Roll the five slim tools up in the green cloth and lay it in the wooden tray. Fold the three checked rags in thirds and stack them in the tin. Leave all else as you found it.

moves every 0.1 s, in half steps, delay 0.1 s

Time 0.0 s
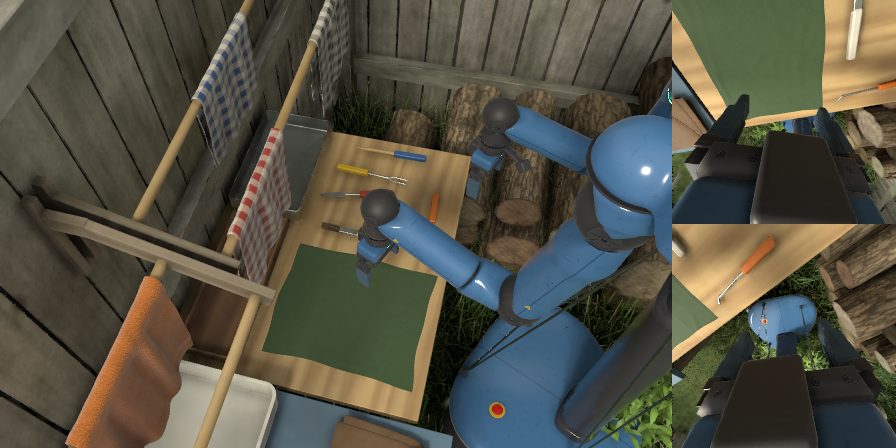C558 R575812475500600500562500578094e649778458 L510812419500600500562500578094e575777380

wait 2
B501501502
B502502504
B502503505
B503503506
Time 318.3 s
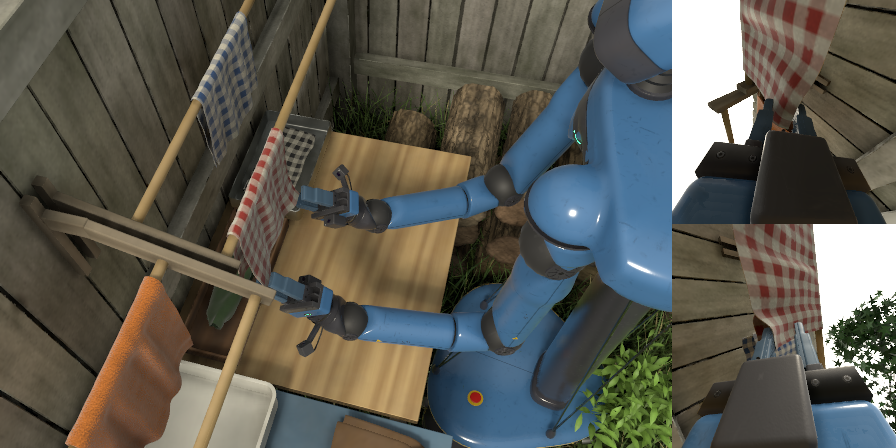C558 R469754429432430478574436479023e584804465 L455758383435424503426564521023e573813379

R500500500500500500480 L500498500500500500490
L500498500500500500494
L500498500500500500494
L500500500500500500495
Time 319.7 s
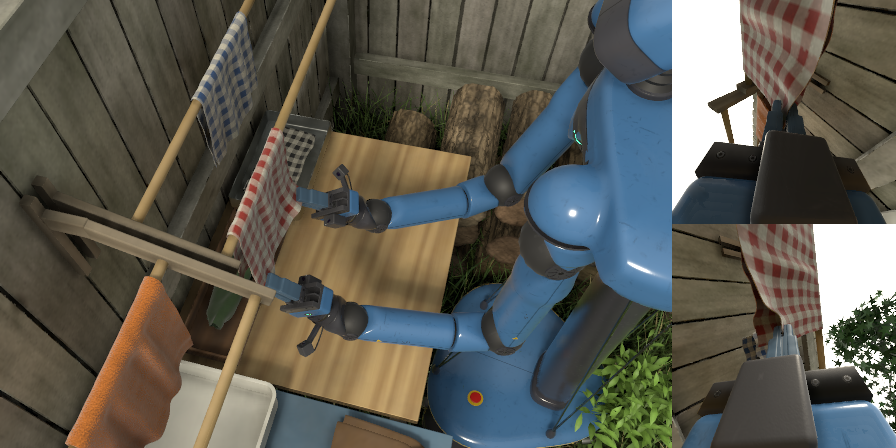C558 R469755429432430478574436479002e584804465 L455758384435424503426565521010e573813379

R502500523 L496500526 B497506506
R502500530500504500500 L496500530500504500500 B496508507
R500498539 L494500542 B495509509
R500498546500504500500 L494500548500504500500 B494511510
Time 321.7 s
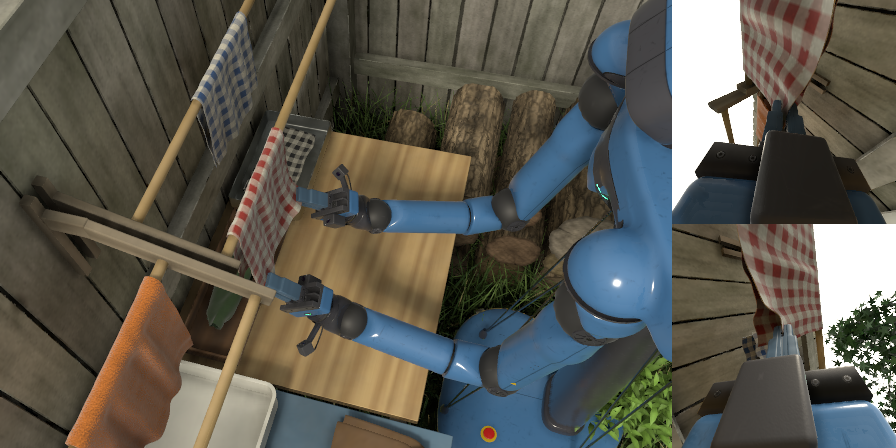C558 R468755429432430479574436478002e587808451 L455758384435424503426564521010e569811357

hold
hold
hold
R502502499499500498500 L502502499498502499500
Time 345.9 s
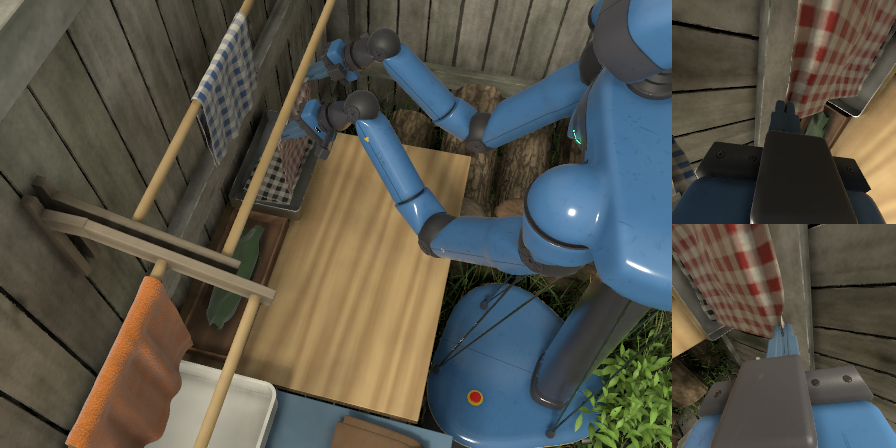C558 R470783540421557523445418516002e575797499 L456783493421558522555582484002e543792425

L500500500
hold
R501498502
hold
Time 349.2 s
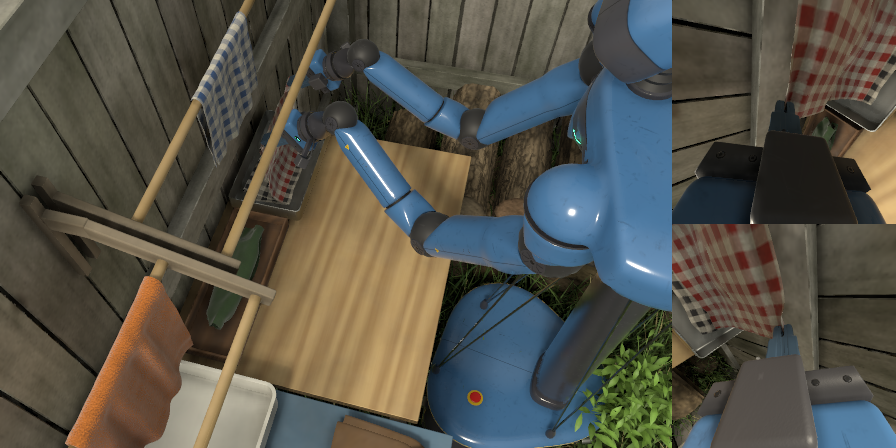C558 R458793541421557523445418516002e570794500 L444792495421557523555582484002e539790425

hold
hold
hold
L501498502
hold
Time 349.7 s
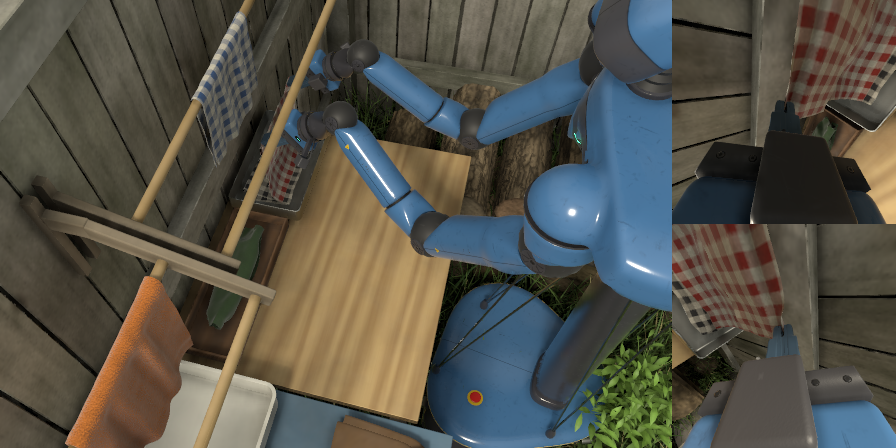C558 R458793541421557523445418516002e570794500 L444792495421557523555582484002e539790425

hold
L502500499
hold
hold
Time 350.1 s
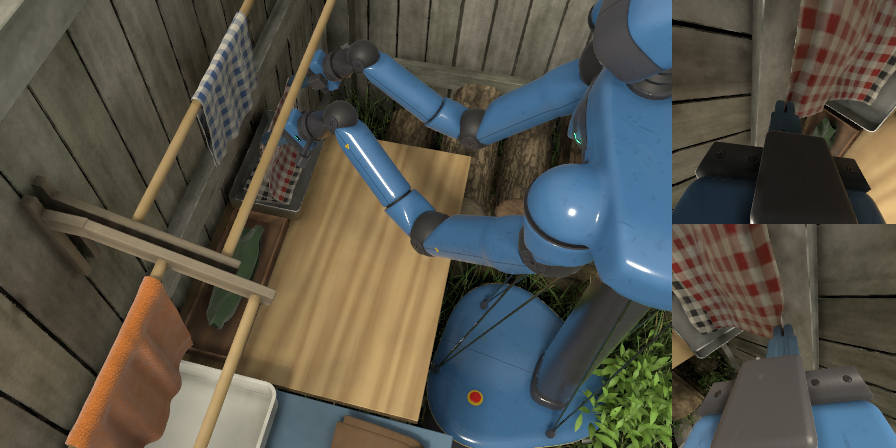C558 R458793541421557523445418516002e570794500 L444792495421557523555582484002e539790425

hold
hold
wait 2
R502494499 L502494499
R504488498 L504488498
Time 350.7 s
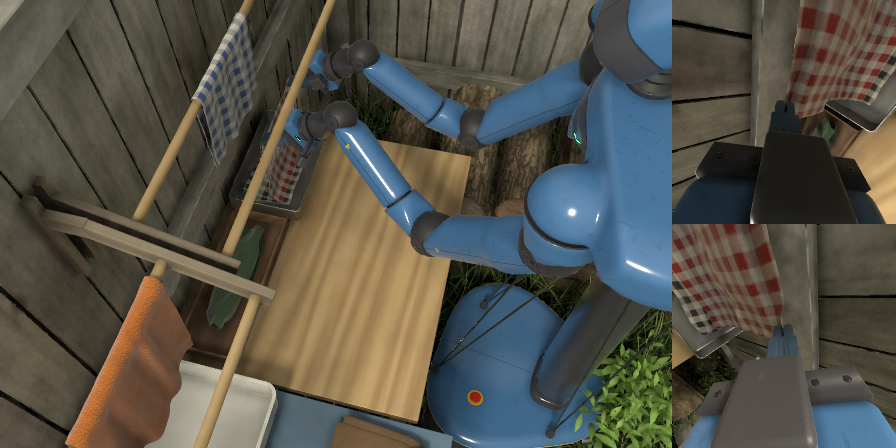C558 R458793541421557523445418516002e570794500 L445792495421557523555582484002e539790425

R508480499 L506480499
R510474498 L508476499
R510472498 L509472496
R510474498 L509474496
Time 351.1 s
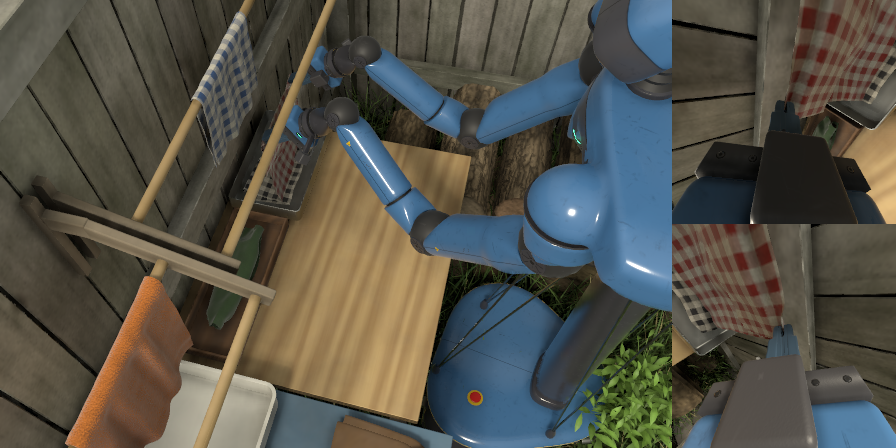C558 R459788541421557523445418516002e570793500 L446788495421557523555582484002e539790426

R512478497 L510478498
R512482497 L510484498
R512492497 L511490495
R514496496 L511494495
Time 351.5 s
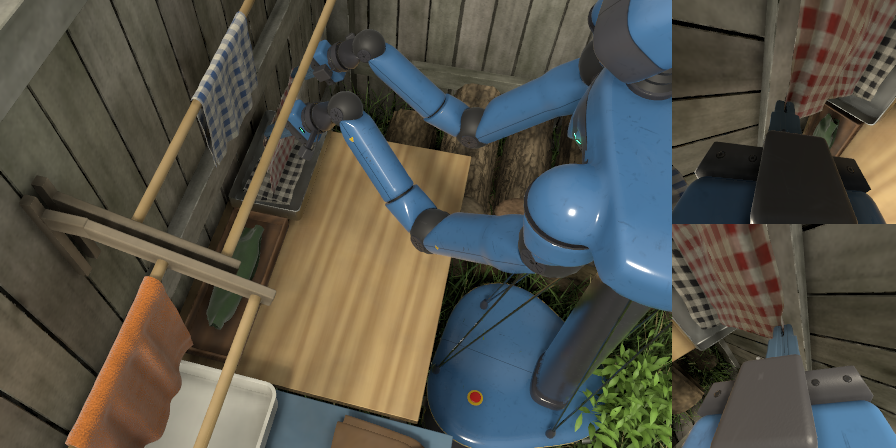C558 R462784540421557523445418516002e570793500 L448784494421557523555582484002e539790426

R515496495 L512496497
R515496495 L514498496
R515498495 L515498495
R517498494 L515498495
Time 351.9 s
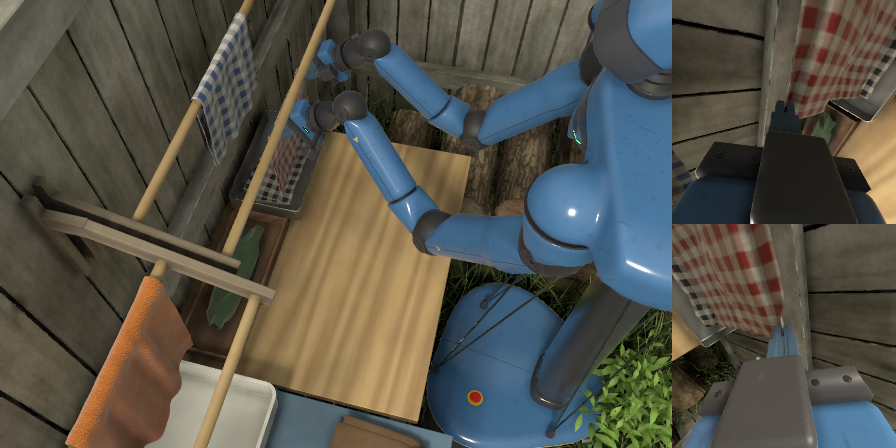C558 R465784540421557523445418516002e572795500 L450783493421557523555582484002e540790426

R517498494 L516496497
R517498494 L515498495
R515498495 L515500495
R514498496 L514500496
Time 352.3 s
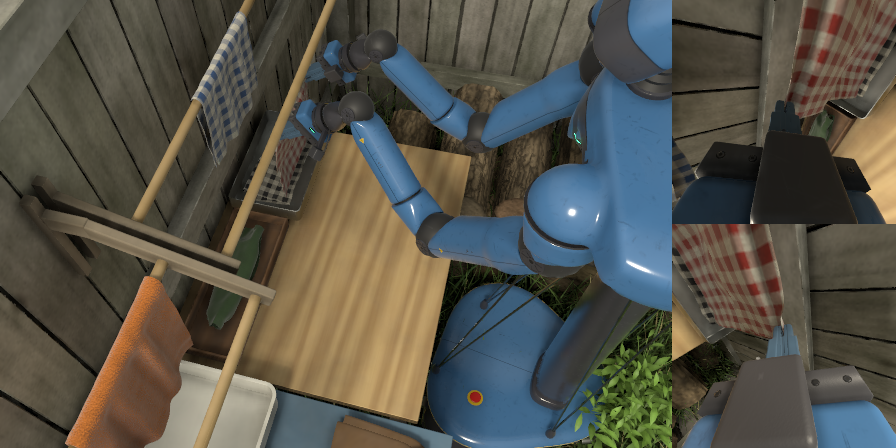C558 R469783538421557523445418516002e575797499 L454783492421557523555582484002e542792425

R512498497 L512498497
R509500496 L509496496
R507500497 L505498498
R505500498 L504500498
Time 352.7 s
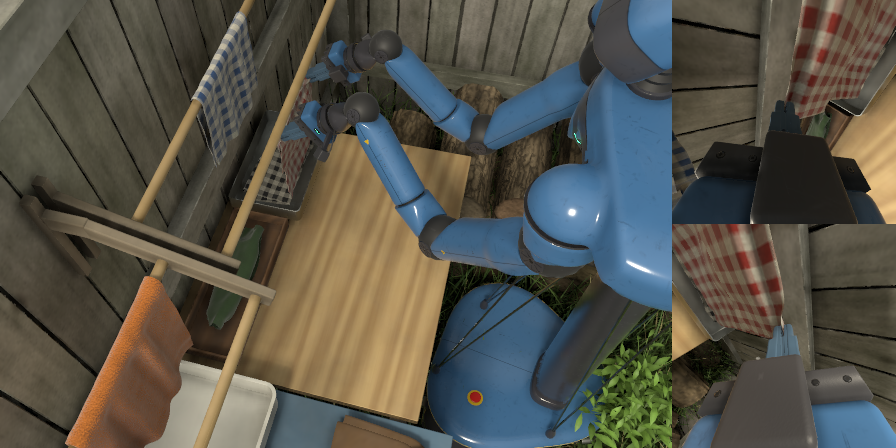C558 R471783538421557523445418516002e576797498 L456783491421557523555582484002e543793424

R502502499 L502504499
R500504500 L502506499
R500510500 L500512500
R500516500 L498516501
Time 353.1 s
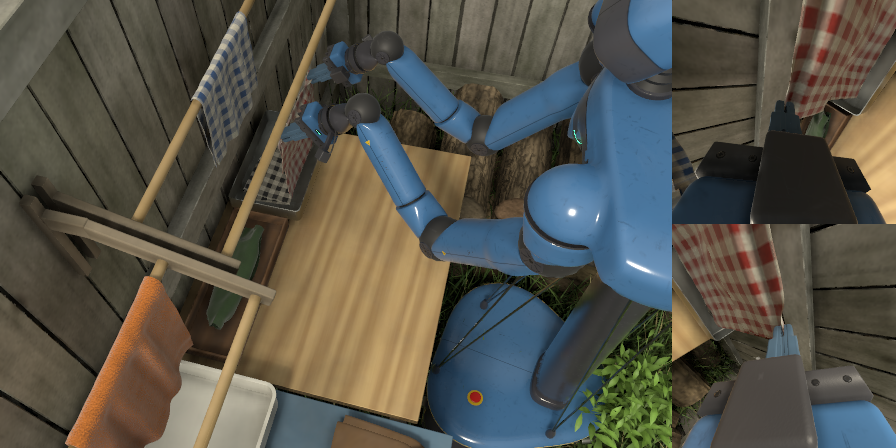C558 R471784538421557523445418516002e576798498 L457784491421557523555582484002e544793424

R498518501 L498518501
R498518501 L500516500
R499516498 L498514501
R497514499 L498514501
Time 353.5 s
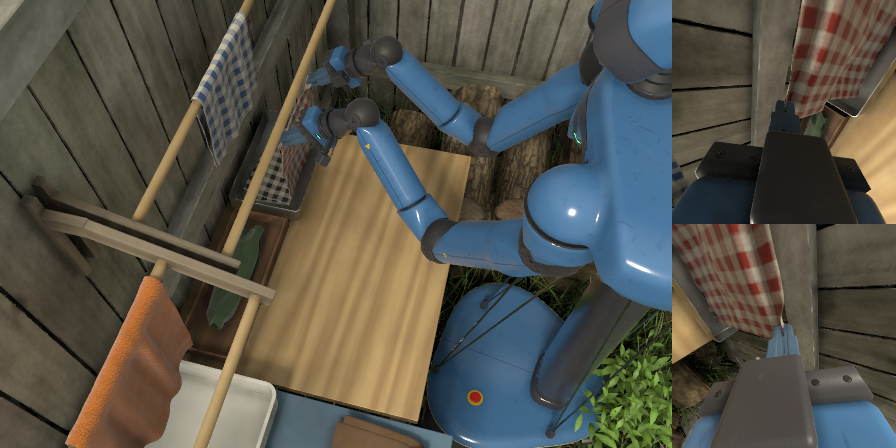C558 R471788538421557523445418516002e578799497 L456788491421557523555582484002e544795423

R495510502 L496512500
R493508503 L492510501
R490506502 L488508503
R486506504 L486506504
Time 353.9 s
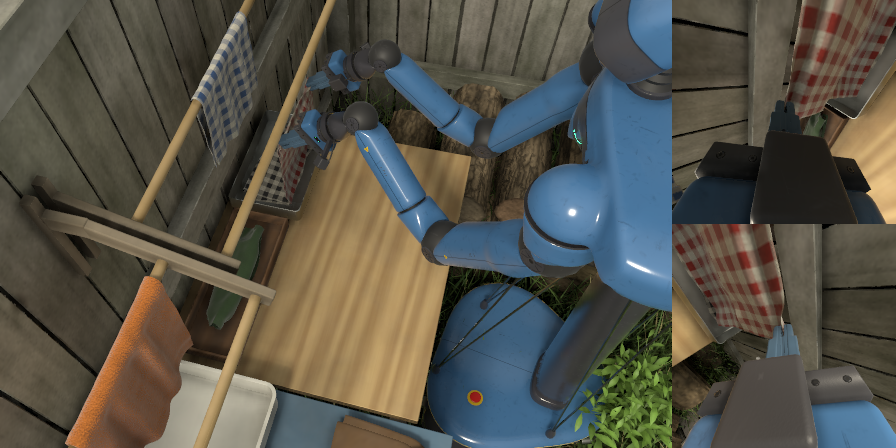C558 R470791538421557523445418516002e578799497 L455790492421557523555582484002e544795422

R485508505 L485506505
R483508506 L482506504
R482506504 L482506504
R482504504 L483504506
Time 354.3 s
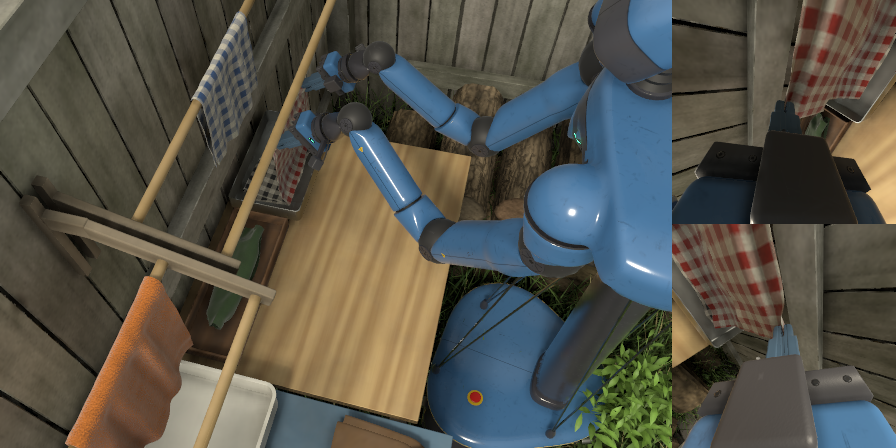C558 R466793539421557523445418516002e576798498 L451792493421557523555582484002e542793423

R485504505 L485504505
R489502505 L488502503500500500500
R493502503 L493502503
R494500501 L495500502
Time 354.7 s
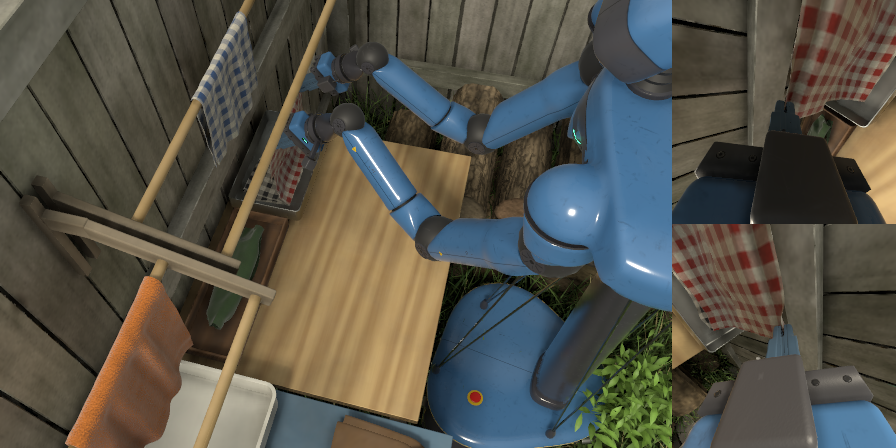C558 R463793540421557523445418516002e574796498 L448793494421557523555582484002e541792424

hold
R500498500
hold
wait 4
R496504502 L498504501
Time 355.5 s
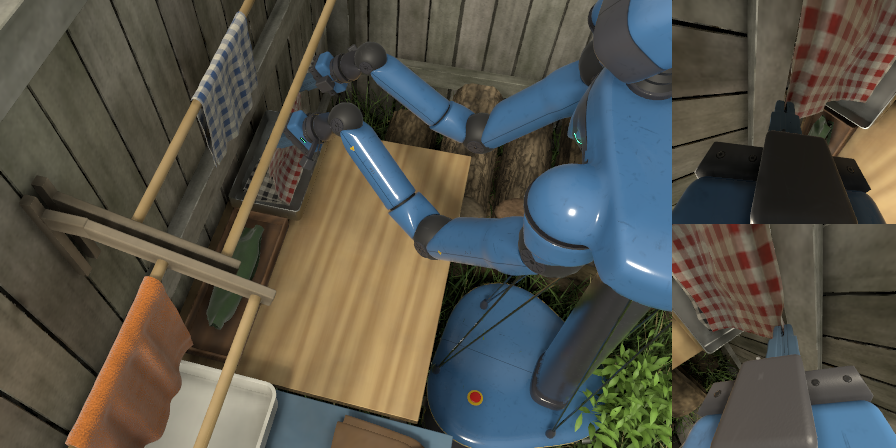C558 R462794540421557523445418516002e574796499 L447793494421557523555582484002e540792424

R493508503 L495508502
R488512503 L486512504
R483518506501502502500 L483518506501500502500
R477524508 L481524506
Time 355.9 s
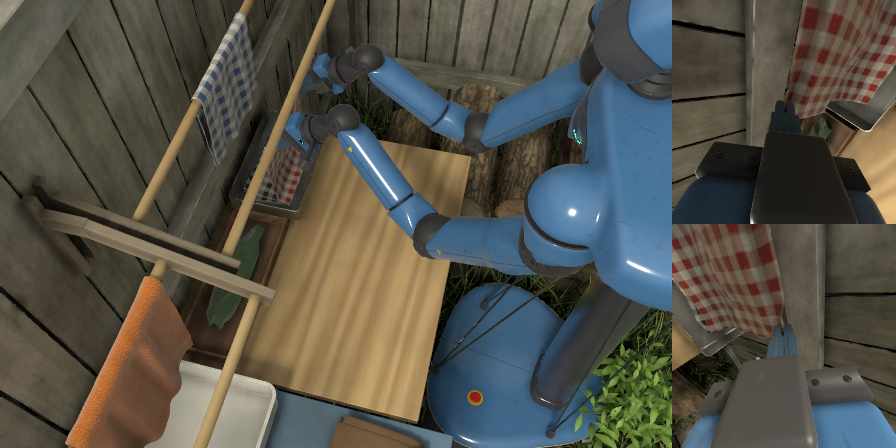C558 R459796541421557523445418516002e573796499 L445796495421557523555582484002e540791424

R475528509501500502500 L477526508501500502500
R475528509 L475526509502500504500
R476528511500500504500 L478526510
R476526511 L480526509500500504500
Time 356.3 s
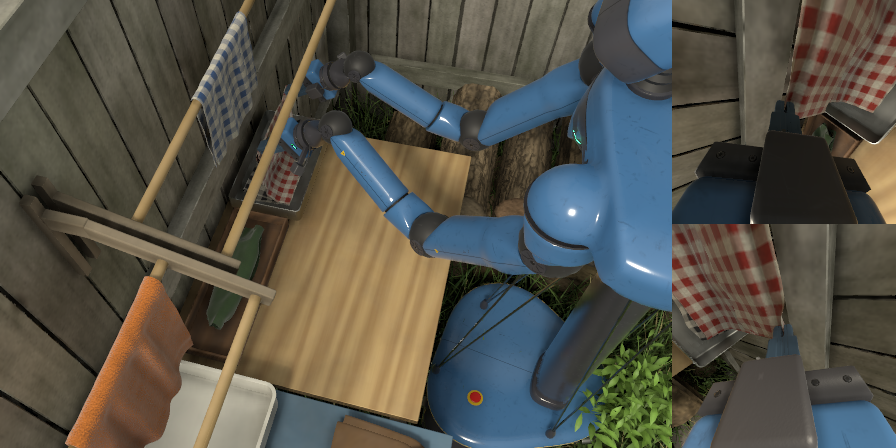C558 R454802543421556523446417516002e571794499 L440802497420556523553583485002e538790425

R478524510502500504500 L480526509
R479522507 L480524509501500502500
R481524506502500504500 L482522508502500504500
R480524509502500504500 L482524508502500504500
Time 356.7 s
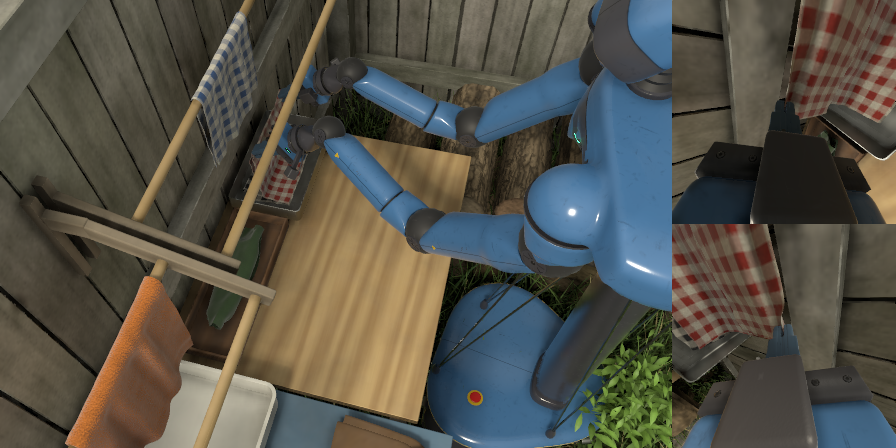C558 R449808545419554524448416515002e569792500 L435808499419553523551584485002e536788426

R480524509500500504500 L480526509502500504500
R481524511501500506500 L480524509502500505500
R481526511502500505500 L480524509502500505500
R481524511502500505500 L483524510501502506500
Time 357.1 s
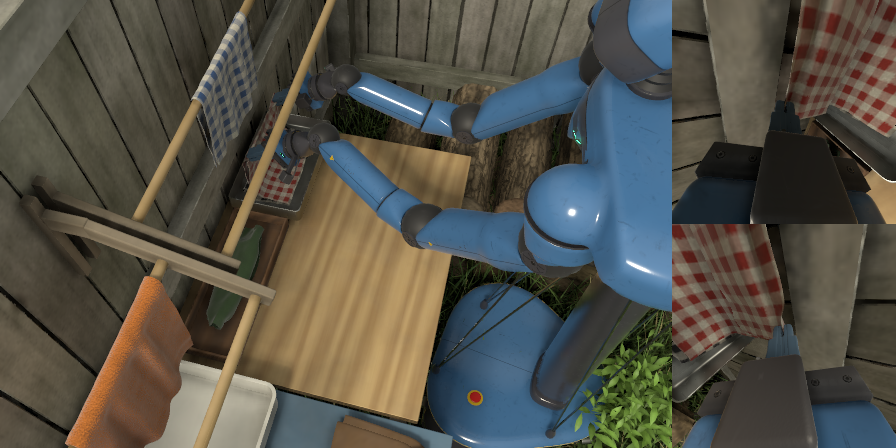C558 R445814547417551524451414514002e567790501 L431813501417551524549586486002e534785427

R482522508502500505500 L484522509
R485518507 L485518507502500504500
R487514506502500504500 L487514506502500504500
R491510504 L494510505502500504500
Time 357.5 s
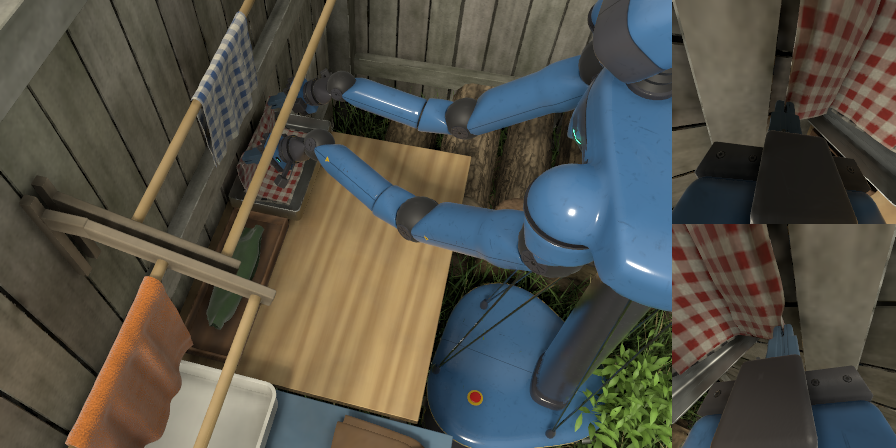C558 R441818549416548525454412513002e564787503 L427818503416548525546588487002e531782430

R497506503 L497506503
L499502503
R500500500
hold
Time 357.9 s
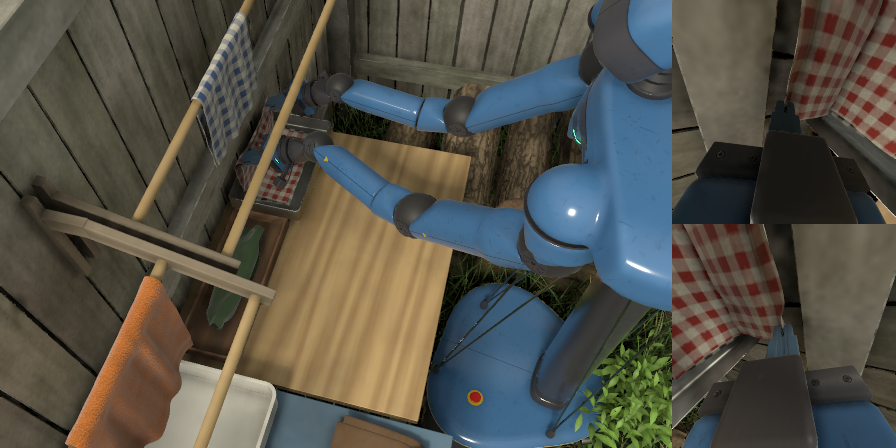C558 R440820550415547525455412513002e563786503 L427820503415547525545588487002e530780431

hold
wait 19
R502502499 L502500499
R504504500 L502502499499500498500
R506506499498500496500 L504506498498500496500
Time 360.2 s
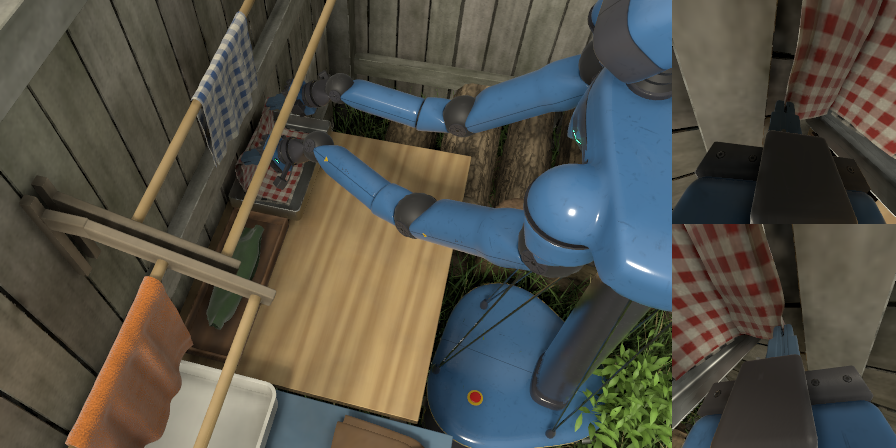C558 R440820550416547525454412513002e563786503 L427820503416547525546588487002e530780431

R506506499498500495500 L506508499498500496500
R508506499498500495500 L510508498498500495500
R510508498498500495500 L510508498498500495500
R510508498499500494500 L510506498499500494500
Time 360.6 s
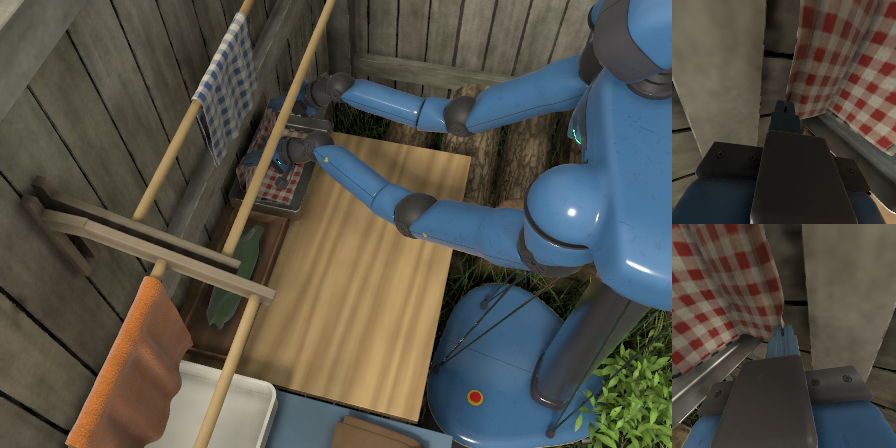C558 R442822550417551524451414514002e563786503 L428821503417551524548586485002e530780431

R510504498499500494500 L510506498499500494500
R511504495498500495500 L511504495499500494500
R511504495498500495500 L513504494497500493500
R514504496499500492500 L514504496497500493500
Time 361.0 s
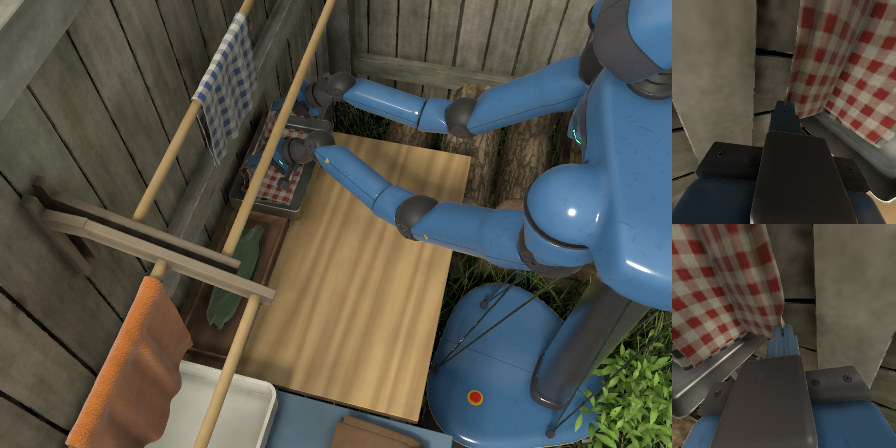C558 R444823549420556523447417516002e564788503 L431823502420556523553583484002e531782430

R515504495499500492500 L515504495499500492500
R515506493497500493500 L515506495499500492500
R515506493496500491500 L515506495496500491500
R515506495498500490500 L515506495496500491500
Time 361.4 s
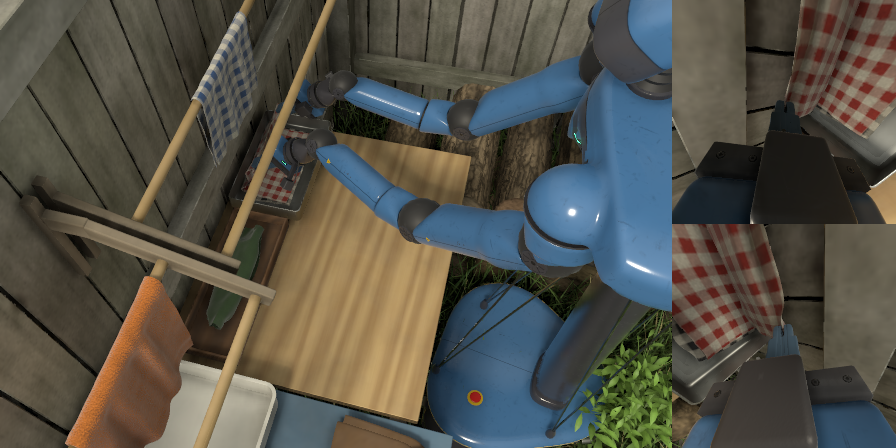C558 R447824548423560522442420517002e565788503 L434824501423560523558580483002e532783429

R517508494498500490500 L516508493498500490500
R519508494497500488500 L516510493498500490500
R519510494497500488500 L518510492497500488500
R519510494497500488500 L519510494497500488500
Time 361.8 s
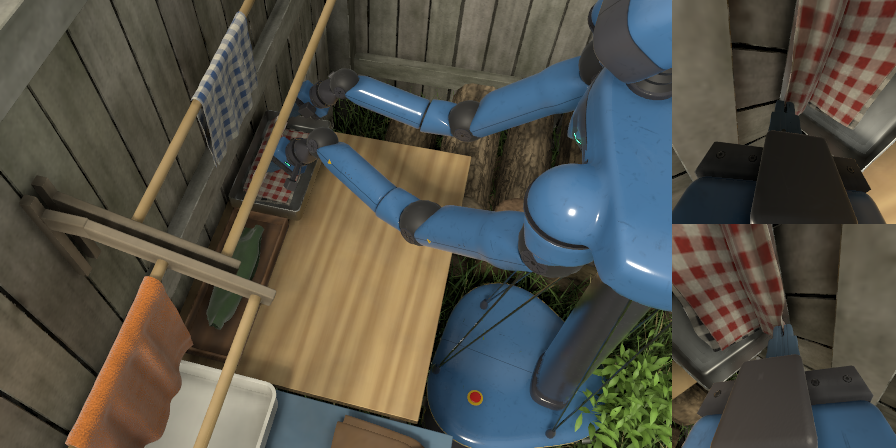C558 R451826547429567521436426519002e566789502 L437826500428566521564575481002e533784429

R519512494497500488500 L519512494497500488500
R517514494497500488500 L517514494497500488500
R517514494497500488500 L517514494497500488500
R517514494497500488500 L517514494495500489500
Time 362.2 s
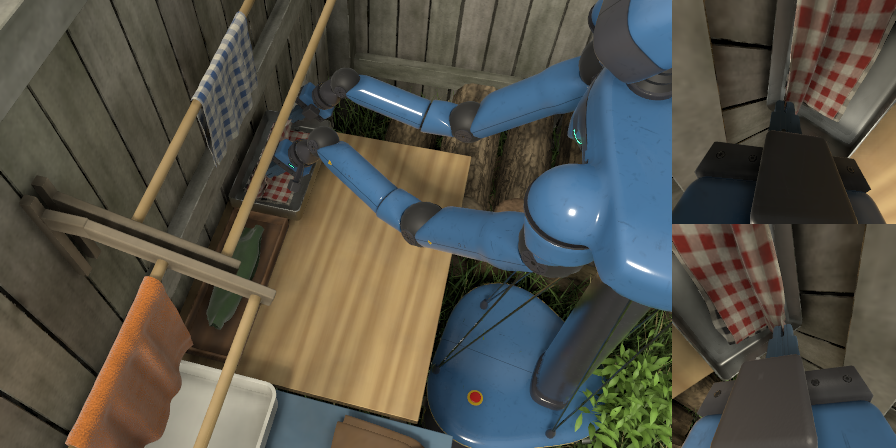C558 R455830545435574519429433521002e566790502 L442830499435574519571568479002e534785428

R517514494495500489500 L517512494495500489500
R515514493496500491500 L517514494497500488500
R515514495498500490500 L516516493498500490500
R515518495497500488500 L515518493498500490500
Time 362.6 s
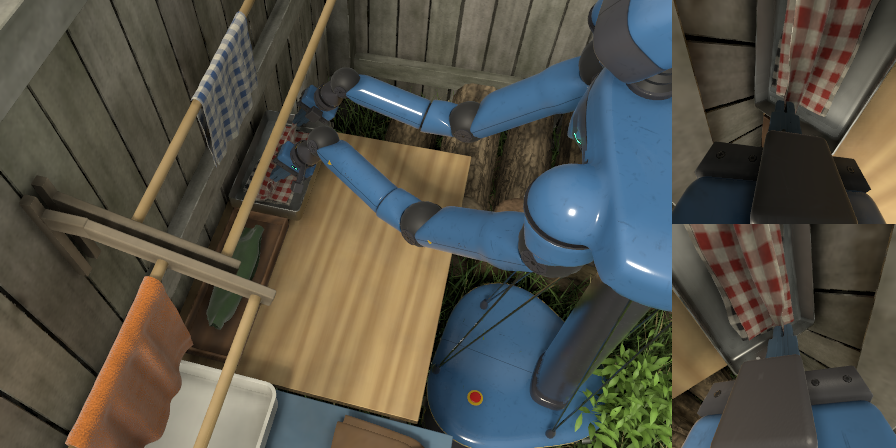C558 R458832544440578517425438522002e566790502 L445832498441579518575562478002e533785428

R515518493498500490500 L515516495498500490500
R513518494498500490500 L514516496496500491500
R512516497498500490500 L514518496496500491500
R512516497498500490500 L513518494498500490500
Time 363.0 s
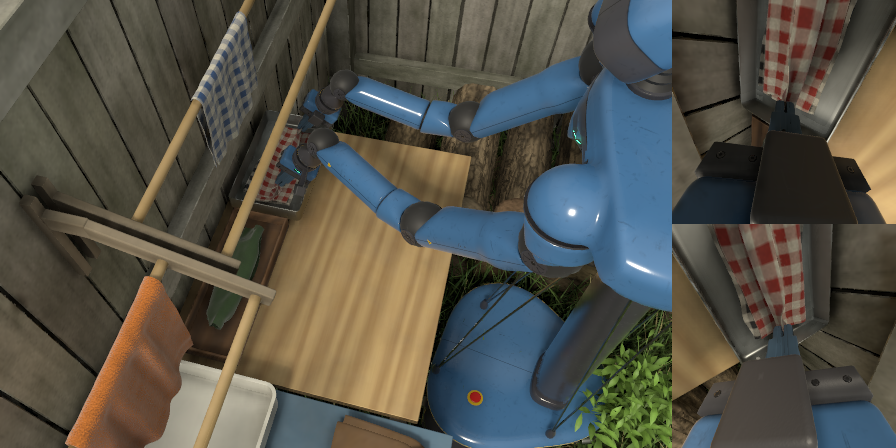C558 R461837543447584516420445523002e566789502 L448837497447583515580555476002e533784428

R512520497496500491500 L513520494498500490500
R509522496496500491500 L511522495498500490500
R509522496498500490500 L511522495498500490500
R509522496498500490500 L511522495498500490500
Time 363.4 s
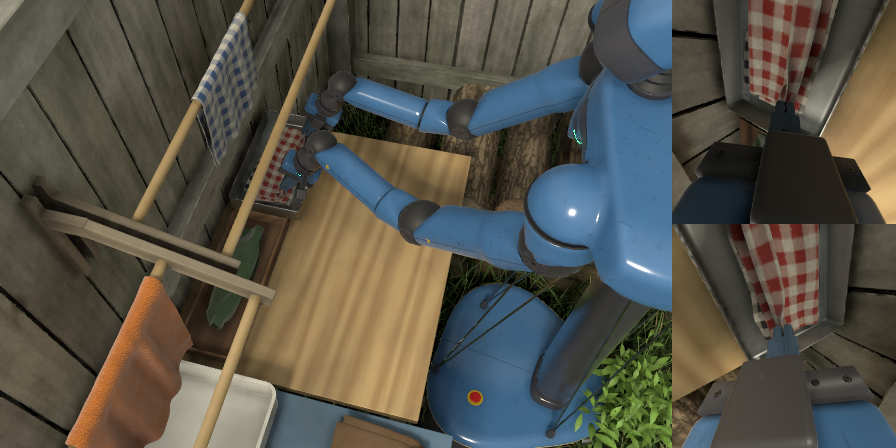C558 R463841542453587514416451524002e565788503 L450841495453587514583549475002e533784429

R509520496499500492500 L510520498497500493500
R505514498498500495500 L505514498498500495500
R504508498498500496500 L504508498498500496500
L502504499
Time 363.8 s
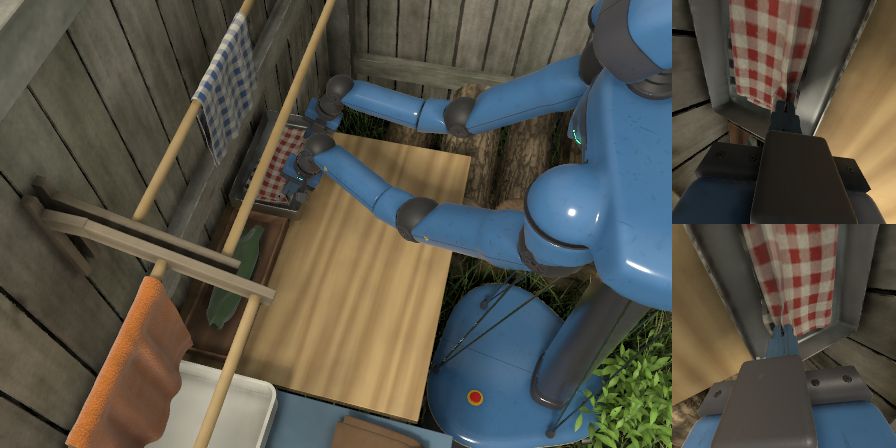C558 R465845542458590512414456525002e563786503 L452845495457590512586544474002e531782429

R502502499
hold
hold
R502498499 L504500498
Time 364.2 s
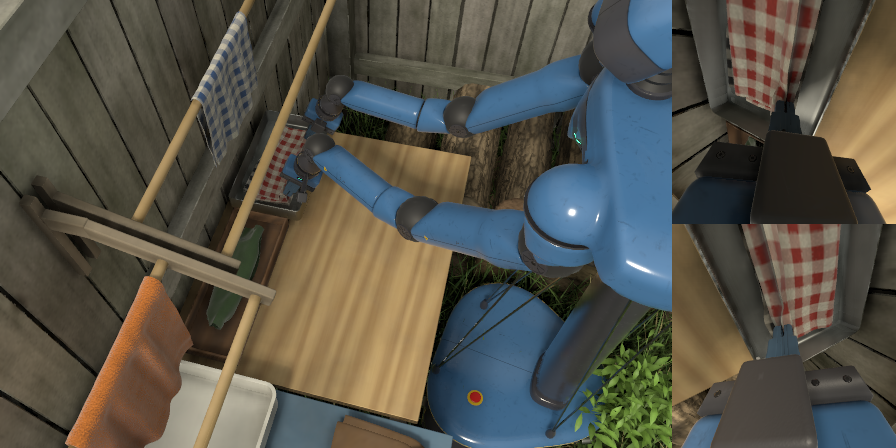C558 R465846542458590512414456525002e563786503 L452845495457590512586544474002e531782430

R505498498 L505500498
R510500498 L508500499
R512500497501500502500 L510500498
R512500497 L510500498501500502500
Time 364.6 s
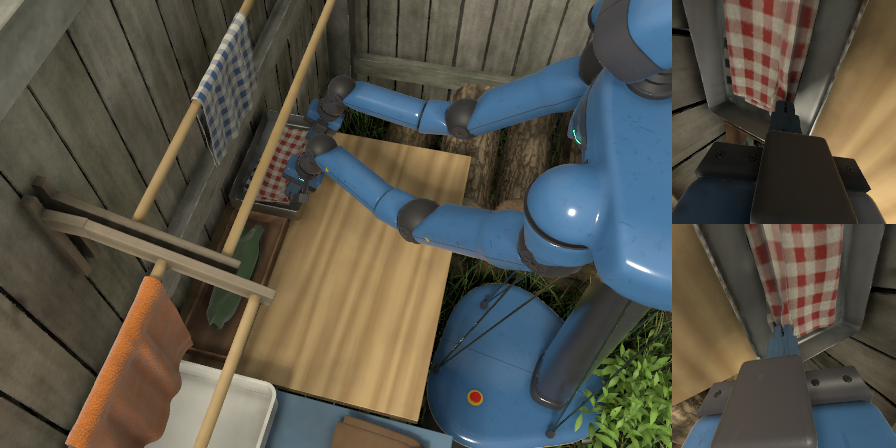C558 R466846541458590512414456525002e564788503 L453846495458590512586544474002e532783429

R512500497 L509500496
R507500497 L507500497
R505500498 L505500498
R504500498501500502500
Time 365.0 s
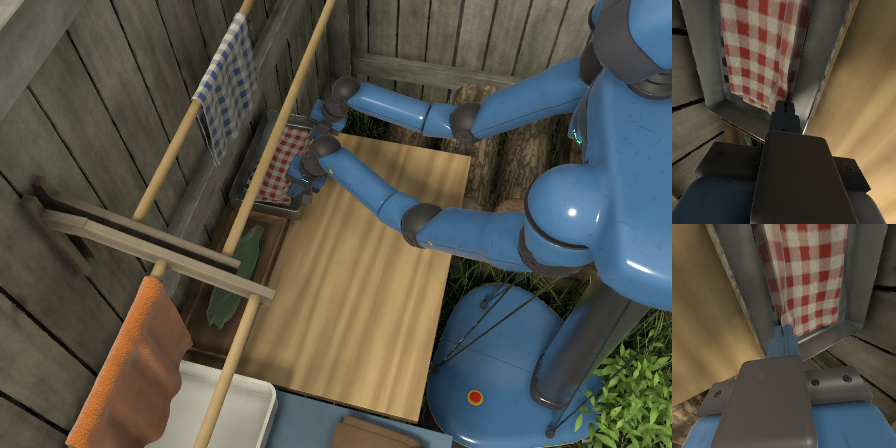C558 R468846541457589513414455525002e567790502 L455846494457589513586545475002e534785428

hold
R500500500500500500500 L500498500
hold
R500498500
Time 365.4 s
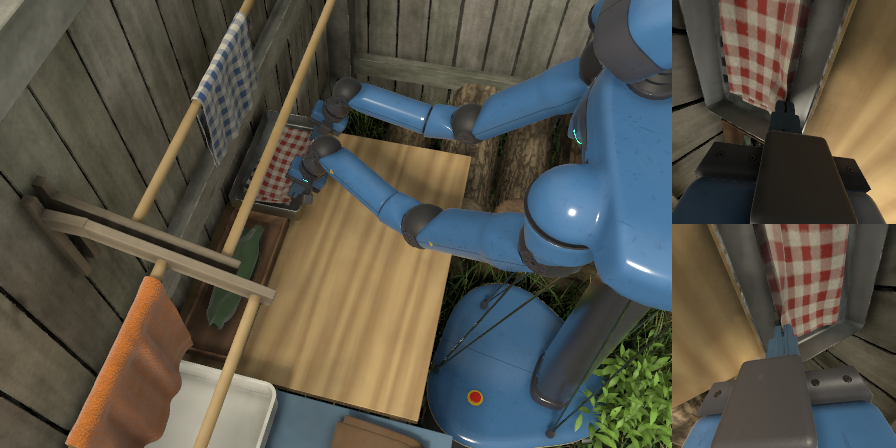C558 R469846541456589513414455525002e567791501 L455846494457589513586545475002e534786428

R500498500500500500510 L500500500501500502510
R500498500500500500506 L500498500501500502507
R502496499500500500512 L502498499500500500512
R502494499 L502494499
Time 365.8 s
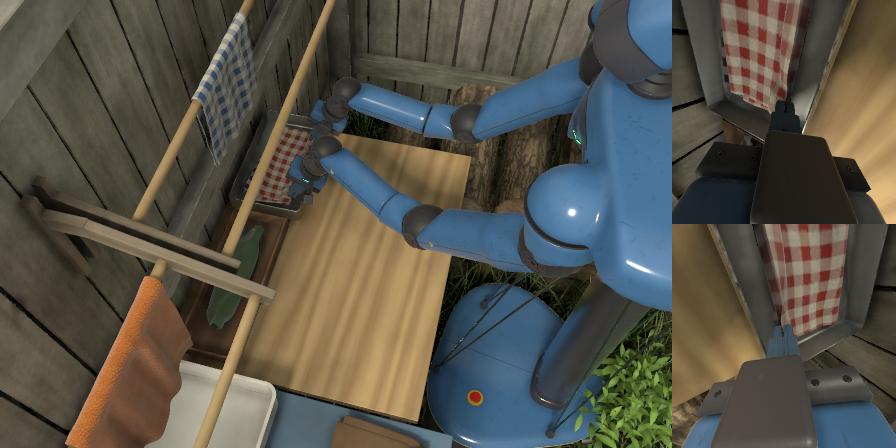C558 R469846541456589513414455525007e568791501 L456846494456589513585546475010e535786427

R502494499 L502492499500500500505
R502490499 L504490498
R505486498 L505486498
R508480499 L507480497
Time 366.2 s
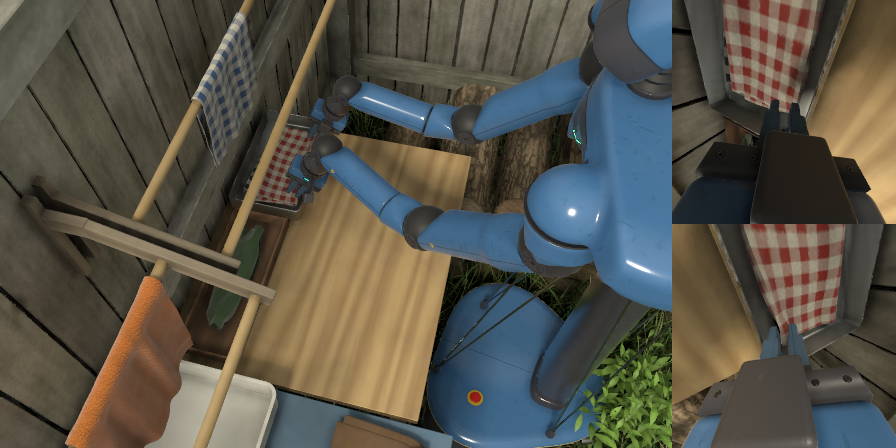C558 R469843541456589513414455525014e568791501 L456844494456589513585546475015e535787427

R510476498501500502500 L508476499501500502500
R510474498 L510474498
R511474495502500504504 L511472495501500502503
R513468494501500506500 L513468494501500506500
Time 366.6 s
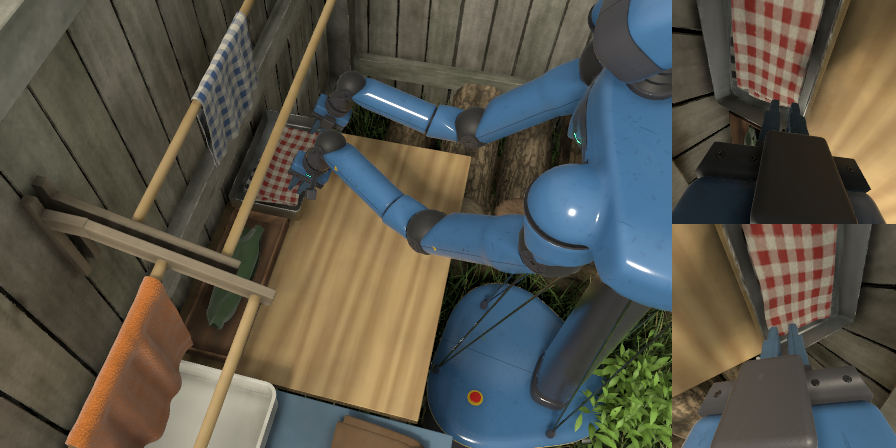C558 R471838540455588514415453525014e571794500 L458838493455588514585547475015e537789425

R517466490502500510506 L516466491502500510506
R520462486505500515500 L520464486505500515500
R522460481506500519500 L523460483506500519500
R522458481505500520500 L522460481505500522500
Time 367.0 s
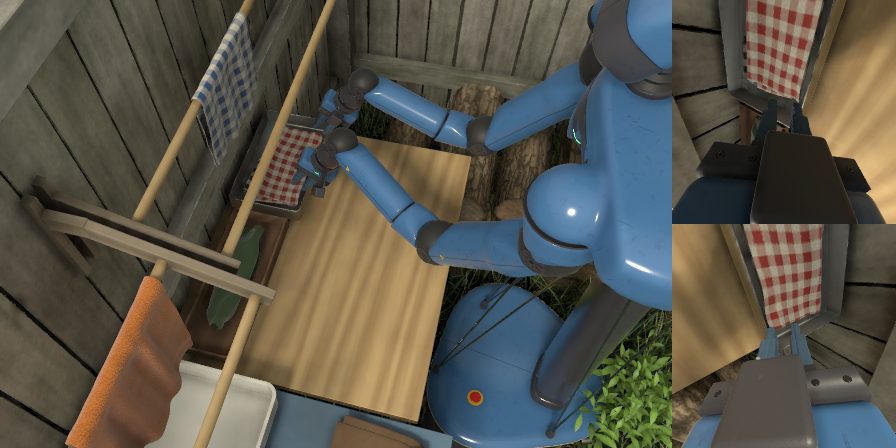C558 R475830537446582516421443523020e579800496 L462830490446583516579556477021e544796420

R521462484505500520505 L520462482505498520504
R517472488505500515500 L514472487505498515500
R511484491505500511500 L509482491503500512500
R505492496
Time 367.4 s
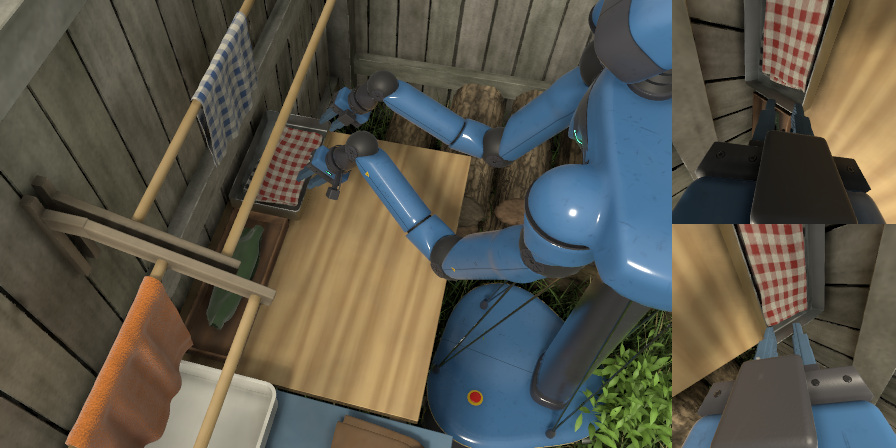C558 R479823534436575519428433521025e587804493 L466823487436575519572567479025e550801415

L500498500
hold
hold
hold
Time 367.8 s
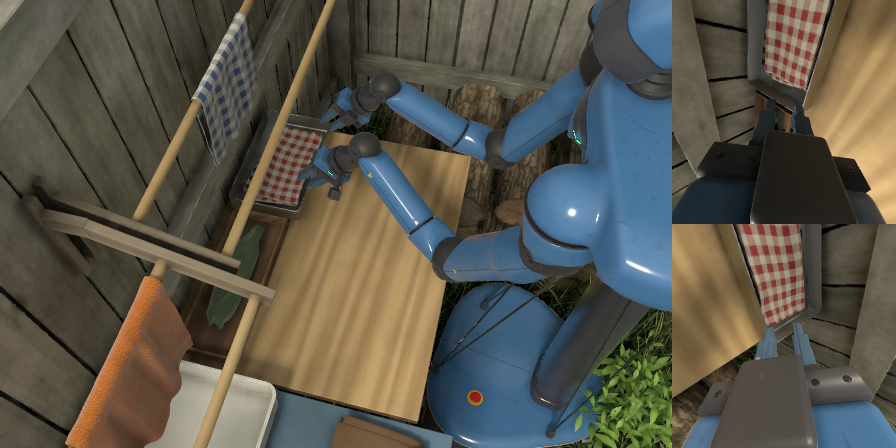C558 R479823534436574519429433521025e587805493 L466823487436574519571567479025e550801415

hold
R498498496499500503503 L501498497503500501503
R497494493500500504505 L498496495504502505505
R495490489503500507500 L495492489506504508500
R493488485506500513503 L494488483509506509508
